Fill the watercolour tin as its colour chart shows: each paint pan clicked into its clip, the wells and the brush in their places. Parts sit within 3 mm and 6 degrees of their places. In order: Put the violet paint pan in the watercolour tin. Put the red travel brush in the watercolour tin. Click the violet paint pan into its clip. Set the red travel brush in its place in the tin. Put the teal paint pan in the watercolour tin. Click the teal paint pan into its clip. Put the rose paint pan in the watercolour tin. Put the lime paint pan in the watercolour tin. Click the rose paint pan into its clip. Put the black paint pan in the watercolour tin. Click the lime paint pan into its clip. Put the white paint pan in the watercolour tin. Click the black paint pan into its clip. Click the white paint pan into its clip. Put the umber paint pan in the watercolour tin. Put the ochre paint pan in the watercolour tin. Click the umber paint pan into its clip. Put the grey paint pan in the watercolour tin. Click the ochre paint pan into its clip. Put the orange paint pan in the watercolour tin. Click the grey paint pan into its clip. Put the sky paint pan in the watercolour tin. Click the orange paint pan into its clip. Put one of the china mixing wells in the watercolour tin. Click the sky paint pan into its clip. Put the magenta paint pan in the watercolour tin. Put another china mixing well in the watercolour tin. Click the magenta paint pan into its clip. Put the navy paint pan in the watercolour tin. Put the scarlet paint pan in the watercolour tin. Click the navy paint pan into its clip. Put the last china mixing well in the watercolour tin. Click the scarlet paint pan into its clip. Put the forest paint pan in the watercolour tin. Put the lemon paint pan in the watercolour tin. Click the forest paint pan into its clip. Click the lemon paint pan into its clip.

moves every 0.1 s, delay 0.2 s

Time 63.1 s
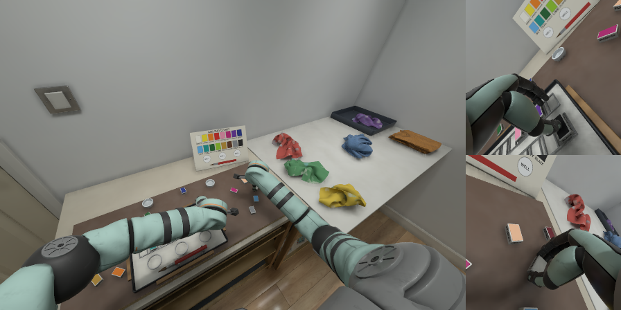C538 R531647383500600500541500591026t513520604i518559605m503559605e569614304 L476644345493599511549513414036t512484604i518436606m503436605e436577276

R487487495500498500500t500506499i500497499m500498499 L498492500t500503501
R476482489500496500500t500506499 L492484495
R466481480501492500500t500509498i500495499m500497499e488505499 L481480485
R459483473502489501500t501512498i499493499m500495499e488505498 L470482475500500499500e459488494
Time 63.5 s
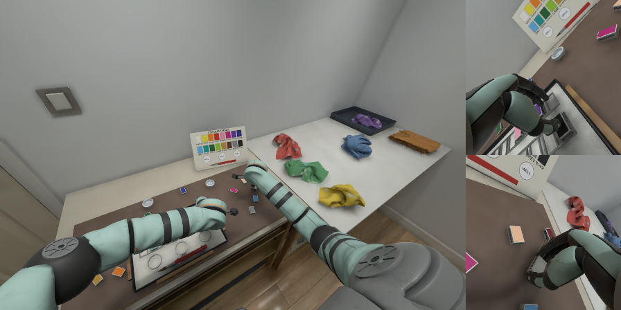C539 R527644381499600500539500592027t513519604i518559605m503559605e566615303 L476641344493599511549513414037t513485605i518436606m503436605e433575275

R456487472502489501500t501513497e484506497 L463486470498499499500e455488489
R455491474501489501500t501513497i500492498e481505497 L459489469e455490485
R455493475501489502500t501511498i500493499e480505498 L459492470498499499500e455491481
R455495475501489502500t500509498i500495499m500496499e480504498 L459493470497499499500e457490478
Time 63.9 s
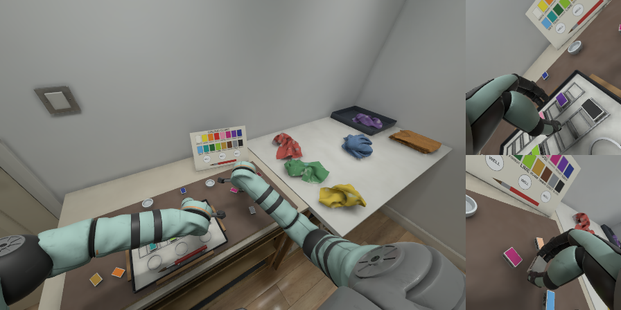C538 R509638371498600503524498597027t512520604i517559605m503559605e559617301 L463635334494599511550512414037t512486605i518436606m503436605e413570271

R455496474501488502500t500508499e480502498 L459493469497500499500e459489475
R455495474501488502500t500506499i500496499m500497499e479501499 L459493468497500499500e460488471
R456496474501489502500t500505499i500497499m500498499e478500500 L458493468497499499500e463488469
R456497474501489502500t500505499i500498499e478499501 L458494468e465488466
